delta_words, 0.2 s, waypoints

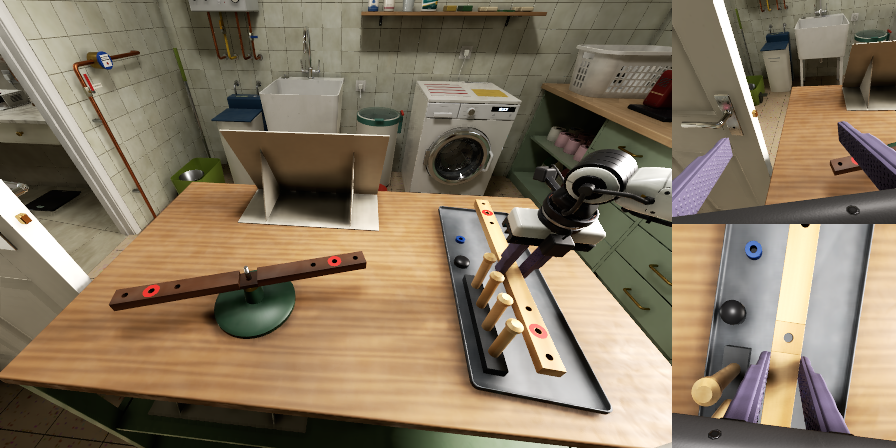R 375 435 380, 4 98 20, 98 0 -18, 33. L -492 171 159, -11 42 90, 99 0 13, 128. Base. Camera 502, 0 63 78, 100 0 0

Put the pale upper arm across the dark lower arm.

R left 1 up 48 ccw 2 close 33 L right 0 tipaway 0
